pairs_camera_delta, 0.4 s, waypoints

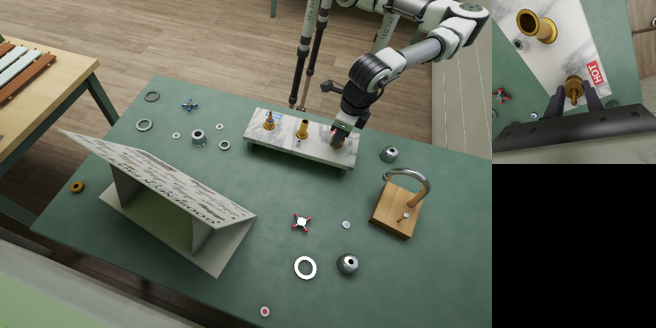R 263 -76 774, 0 53 85, 54 -71 45, 35. Base. Camera 719, 0 -54 -84

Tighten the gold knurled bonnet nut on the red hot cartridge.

position x=+0 y=+0 z=+0 rotation rx=-0.1 ry=+1.6 rz=+2.7 grip=-35
